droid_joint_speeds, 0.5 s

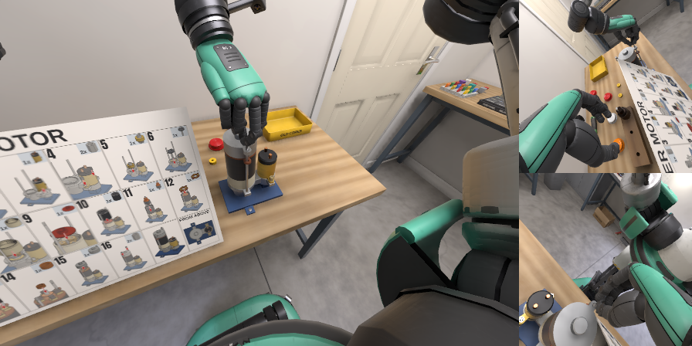R joints 136 28 -116 93 147 -112 -138, 381 -121 233, 0 1 -100, -96 -29 0, 0, tips 15 39 124, 24 54 125, 6 53 125, -10 43 56, -22 42 51. L joints 107 51 -60 81 116 -99 -37, 494 212 338, 1 0 -100, -18 98 0, 41, tips 15 -19 124, 24 -75 126, 6 -75 126, -10 -40 66, -21 -39 59. Torso joints 232. Base. Camera 137 -33 421, 60 -30 -75, -39 -92 5

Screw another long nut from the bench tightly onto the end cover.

[-0.01, 0.01, 0.00, 0.03, -0.01, 0.03, 0.01, 1.00, 0.000, 0.000, 0.000, 0.000, 0.000, 0.000, 0.000, 0.000, 0.000, 0.000, 0.000, 0.000, 0.000, 0.000, 0.000, 0.00, 0.00, 0.00, 0.00, 0.00, 0.00, 0.00, 0.57, 0.000, 0.000, 0.000, 0.000, 0.000, 0.000, 0.000, 0.000, 0.000, 0.000, 0.000, 0.000, 0.000, 0.000, 0.000, 0.000, 0.000, 0.000, 0.000]
